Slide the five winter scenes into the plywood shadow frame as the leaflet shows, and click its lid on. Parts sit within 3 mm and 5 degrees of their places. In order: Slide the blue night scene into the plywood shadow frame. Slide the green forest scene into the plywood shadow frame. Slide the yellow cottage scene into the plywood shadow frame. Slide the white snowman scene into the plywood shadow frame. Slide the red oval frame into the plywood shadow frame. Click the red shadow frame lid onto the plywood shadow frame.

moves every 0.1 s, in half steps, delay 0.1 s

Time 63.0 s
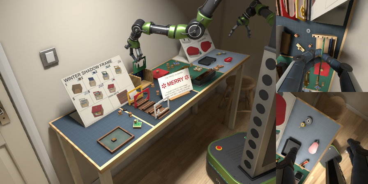C531 R691643684496599512598506483126t500425646i512574647m488574647e719598589 L483641599507600493427510568000t500506645i512492647m488492646e573587559

hold
L502496502
hold
hold
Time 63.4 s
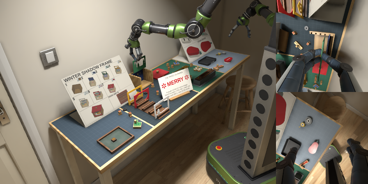C531 R691643684496599512598506483126t500425646i512574647m488574647e719598589 L483641602507600494427509567000t500506645i512492647m488492646e572586561

hold
L496500494500498500500t500485493m500513494
L492502488
L489502486500496498500
L491504486
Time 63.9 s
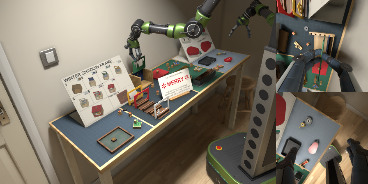C531 R691643684496599512598506483126t500425646i512574647m488574647e719598589 L482642601507600494426509567000t500506645i512492647m488492646e572585561

L496506492
L500508496
L502512498
L504514498
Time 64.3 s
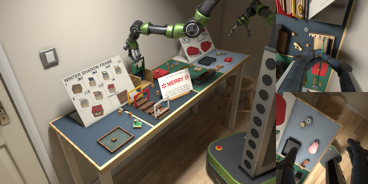C531 R691643684496599512598506483126t500425646i512574647m488574647e719598589 L481643600508599494425510566000t500506645i512492647m488492646e570585561

L504516498
L502516500
hold
hold
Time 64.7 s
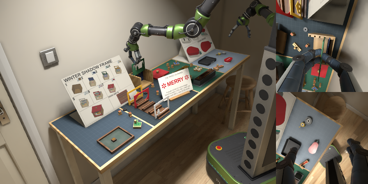C531 R691643684496599512598506483126t500425646i512574647m488574647e719598589 L481647600508599494425510566000t500506645i512492647m488492646e570585561

L502498498
hold
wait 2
L504514500504500504500
L506530500508500510500
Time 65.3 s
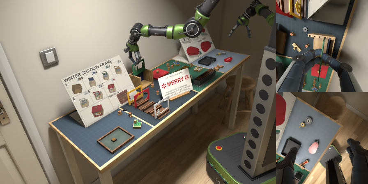C531 R691643684496599512598506483126t500425646i512574647m488574647e719598589 L481647600508599494425510566000t500506645i512492647m488492646e570584561

L508550498515500517500
L508560498523500525500
L508566496527500531500
L508566494531500535500
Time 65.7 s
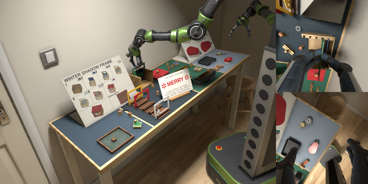C531 R691643684496599512598506483126t500425646i512574647m488574647e719598589 L481656600498600504425496566000t500506645i512493647m488492646e575588558

L508556494529500535500
L508546494527498531500
L506530494519498523500
L504518496513498514500
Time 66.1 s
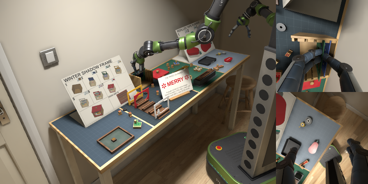C531 R691643684496599512598506483126t500425646i512574647m488574647e719598589 L482665600479596520428471563000t500507646i512493646m488492646e585592553

hold
L502502498
hold
hold
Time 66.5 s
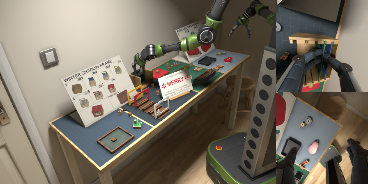C531 R691643684496599512598506483126t500425646i512574647m488574647e719598589 L482667600475594523429466562000t500507646i512493646m488492646e587593552

hold
L502498498502500502500t500491496i500506498m500506498
L504498498504500504500t500499500i500501500m500501500
L504498498504500506500t500501500i500499500m500499500
L506492496504500506500t500502500i500497500m500497500
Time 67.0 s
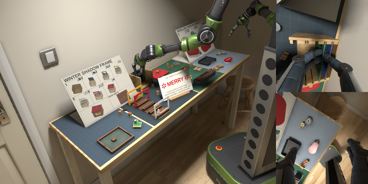C531 R691643684496599512598506483126t500425646i512574647m488574647e719598589 L482667599474593525430464561000t500509647i512492647m488492646e587593552

L508476494t500503499i500496500m500496500
L510456488t500509499i500492500m500492500
L509434468496500498500t500513498i500490500m500490500
L506424442492502492500t500512498i500491500
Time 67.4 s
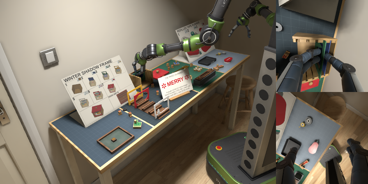C531 R691643684496599512598506483126t500425646i512574647m488574647e719598589 L483663598472593526430462561012t500516646i512487646m488486646e590595551

L498436410485504485500t500505499
L489454384479506479500t500500501
L485474371475506475500t500498501
L483486365475506475500
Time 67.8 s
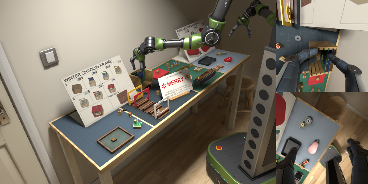C531 R691643684496599512598506483126t500425646i512574647m488574647e719598589 L482653582481597518429474566026t500523645i512480647m488480646e591595548

L483498363475508475500t500499500
L483508367475508475500
L485522378475508475500
L488534396477506479500
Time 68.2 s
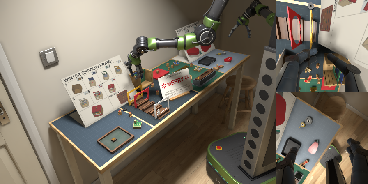C531 R691643684496599512598506483126t500425646i512574647m488574647e719598589 L479653559496600504430495571025t500522646i512479647m488480646e582592544

L491540428483504487500
L496538458
L501524480
L504512492
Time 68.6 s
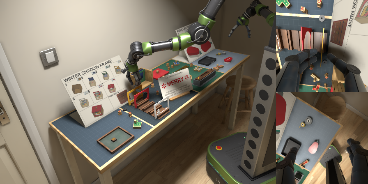C531 R691643684496599512598506483126t500425646i512574647m488574647e719598589 L478660547504600495432507573025t500522646i512479647m488480646e573588541

L502502498500500500500
L502498500
hold
hold
hold
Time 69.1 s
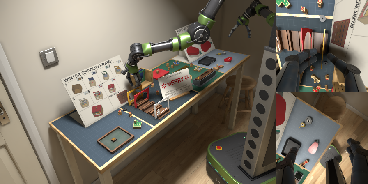C531 R691643684496599512598506483126t500425646i512574647m488574647e719598589 L478661546505600495432507573025t500522646i512479647m488480646e572587541

L494504492t500496500i500504500m500503500
L485512485500498500500t500495500i500505500m500504500
L479518479t500495500i500505500
L479522479t500495500i500505500m500504500
L483522483t500495500i500505500m500504500
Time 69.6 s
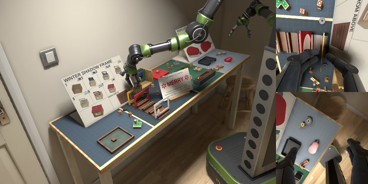C531 R691643684496599512598506483126t500425646i512574647m488574647e719598589 L476663545505600495431507572017t500518646i512484647m488483646e569585540

L489520486t500495500i500505500m500504500
L494512492t500495500i500505500m500504500
L498506496t500495500i500505500m500504500
L500500498t500495500i500505500m500504500
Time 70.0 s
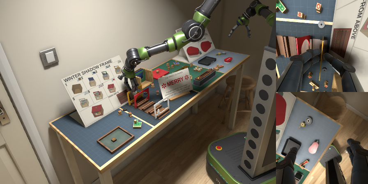C531 R691643684496599512598506483126t500425646i512574647m488574647e719598589 L473667542505600495431507572007t500512646i512489647m488487646e564582539

L502494498t500495500i500505500m500504500
L504478498t500499500i500501500m500504501
L504458498m500504500
L502430500t500497499i500503499m500501500
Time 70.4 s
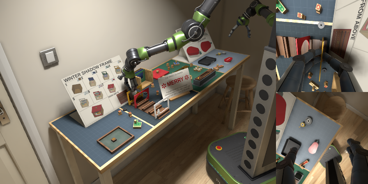C531 R691643684496599512598506483126t500425646i512574647m488574647e719598589 L473666542505600495431507572000t500508646i512492648m488491647e564582539

L504406504t500490496i500508497m500504498
L511390514t500484492i500512495m500509495
L517386527t500481490i500515493m500513493
L530406551500498498500t500483491
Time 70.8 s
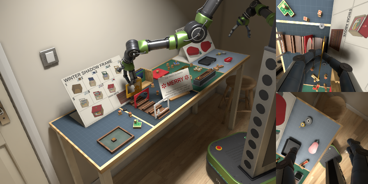C531 R691643684496599512598506483126t500425646i512574647m488574647e719598589 L473652543504600495431507572000t500507646i512493647m488492647e568585539

L541434576500496498500m500513494
L548466600
L547488612498496498500
L541500618
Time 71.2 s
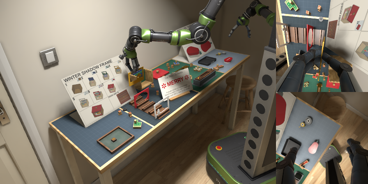C531 R691643684496599512598506483126t500425646i512574647m488574647e719598589 L479639555505600495430507571000t500506645i512493647m488492646e575589544

L535506621500496498500
L527506621500496498500
L523506621
L517504615500496500500
